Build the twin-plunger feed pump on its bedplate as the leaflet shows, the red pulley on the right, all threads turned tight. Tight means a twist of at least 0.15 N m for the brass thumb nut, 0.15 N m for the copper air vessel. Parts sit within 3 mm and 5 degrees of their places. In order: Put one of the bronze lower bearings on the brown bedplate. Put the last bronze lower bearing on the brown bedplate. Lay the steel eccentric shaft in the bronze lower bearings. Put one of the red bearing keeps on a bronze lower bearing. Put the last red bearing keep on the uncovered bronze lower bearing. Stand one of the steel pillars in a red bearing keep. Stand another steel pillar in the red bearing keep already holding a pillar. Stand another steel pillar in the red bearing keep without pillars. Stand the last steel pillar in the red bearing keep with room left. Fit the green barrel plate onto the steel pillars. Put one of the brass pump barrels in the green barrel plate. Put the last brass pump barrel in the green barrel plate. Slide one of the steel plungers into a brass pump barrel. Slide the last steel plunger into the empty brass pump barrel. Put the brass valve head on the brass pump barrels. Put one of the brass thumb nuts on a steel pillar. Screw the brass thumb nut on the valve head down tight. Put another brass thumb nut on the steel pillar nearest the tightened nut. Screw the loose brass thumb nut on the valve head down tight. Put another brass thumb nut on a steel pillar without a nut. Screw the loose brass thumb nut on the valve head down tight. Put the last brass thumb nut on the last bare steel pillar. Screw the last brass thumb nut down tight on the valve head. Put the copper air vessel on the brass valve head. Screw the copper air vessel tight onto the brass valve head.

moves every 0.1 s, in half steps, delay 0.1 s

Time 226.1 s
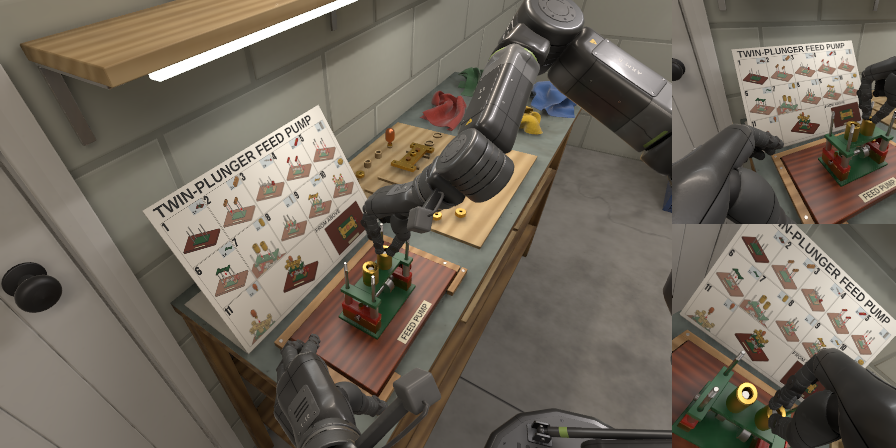C541 R511616363493600504419492558010t515531625i523551626m506562626r490543557l478541551e577551411 L494615307529579554573518434096t515512623i521394624m504394625r487393622l472396602e539598200

Rt500495500r500497505l500498506
Rt500499500r500498505l500499504
Rm501500499r499500504
Rr500501503l501500502
R503492500r500500502
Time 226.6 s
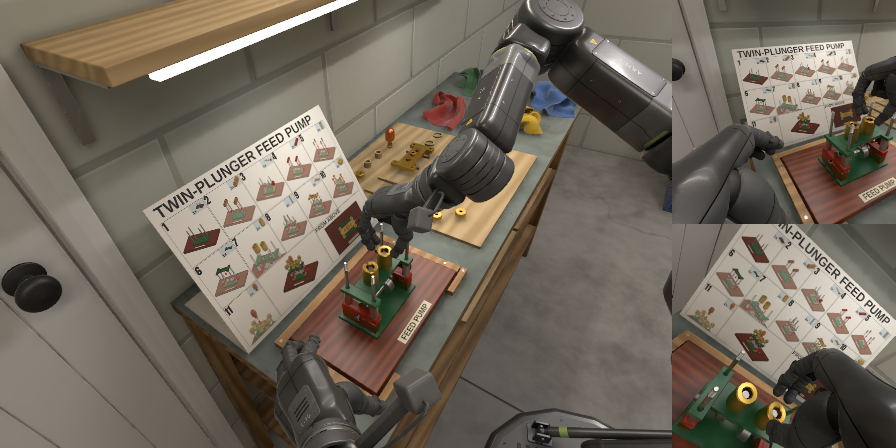C541 R511616363493600504419492558024t515527625i524566625m506566625r490541564l478539557e577551411 L494615307529579554573518434096t515512623i521394624m504394625r487393622l472396602e539598200

R503484500r500500502l500500502
R501468501
R503452503r500500501l500500501
R503444503
R504448501
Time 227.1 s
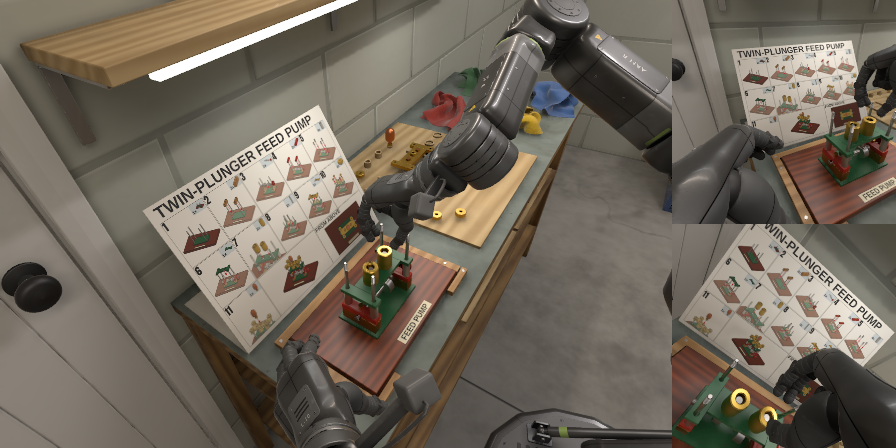C541 R511608363493600504419492558024t515527625i524566625m507566625r490541566l478539559e579548411 L494615307529579554573518434096t515512623i521394624m504394625r487393622l472396602e539598200

R501462501
R501480501
hold
hold
hold
R510502528t500495500i500505500m500506500
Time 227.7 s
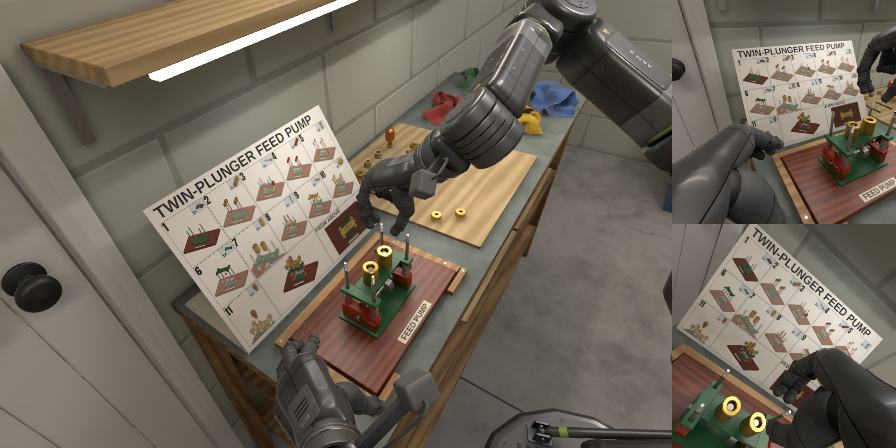C541 R511603363493600504419492558024t515527625i524566625m507566625r490541566l478539559e580546411 L494615307529579554573518434096t515512623i521394624m504394625r487393622l472396602e539598200

R517508559t500490500i500511500m500511500e536510541
R525514594499502499500t500488500i500512500m500512500e558520564
R531518608e571526571
R532520616
R532520616499500499500
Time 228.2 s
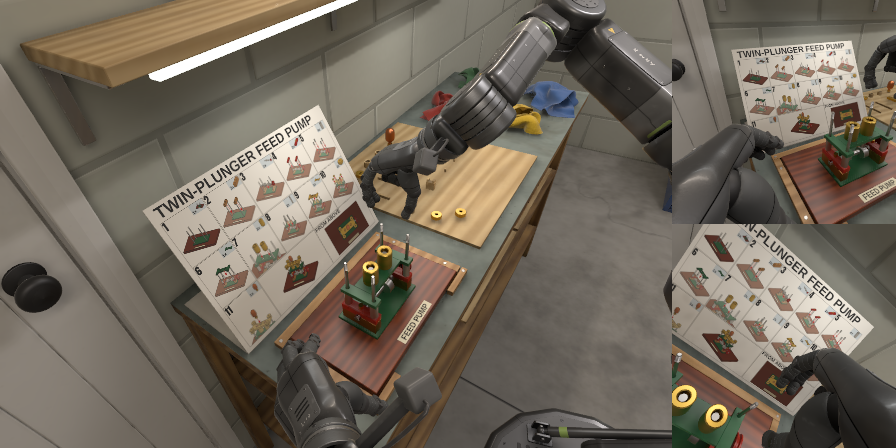C541 R516606380494600504420493559049t514515625i524579625m507579625r490541566l478539559e590550421 L494615307529579554573518434096t515512623i521394624m504394625r487393622l472396602e539598200

R530518615
R532520613500500497500e584542553
R532518616500500497500e584542545
R532518613e582542538
R532518616499500499500
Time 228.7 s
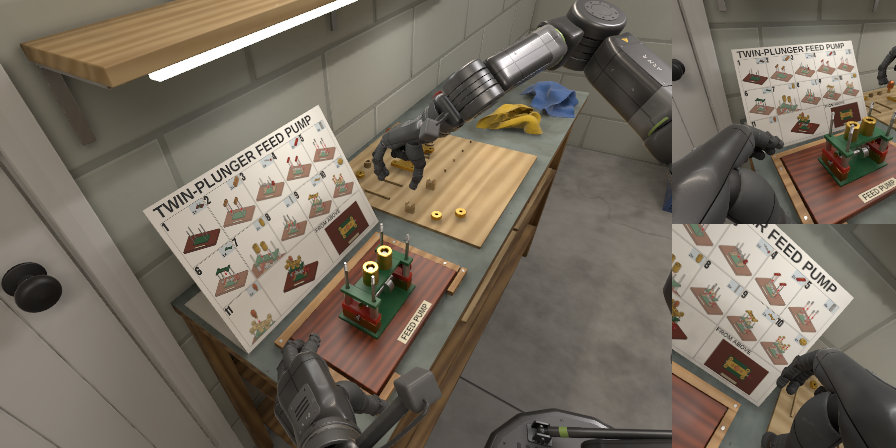C541 R524612411496600502419495559050t515514625i524579625m507579625r490541566l478539559e614562437 L494615307529579554573518434096t515512623i521394624m504394625r487393622l472396602e539598200

R530520615
R530520615500500497500
R532518613
R532518613
R532518613500502500500
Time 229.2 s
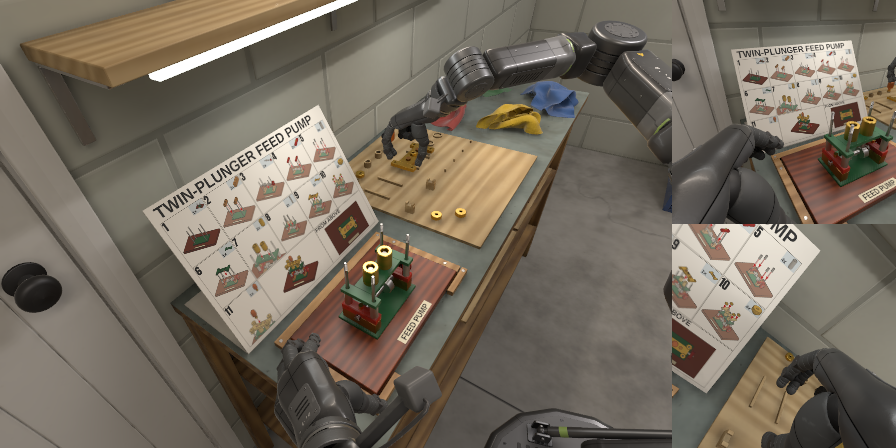C541 R531617438498600501419497559050t515514625i524579625m507579625r490541566l478539559e629574442 L494615307529579554573518434096t515512623i521394624m504394625r487393622l472396602e539597200

R530518612499500499500e540522501
R530518612
R530516615
R530520612501502499500
R530526609500502497500
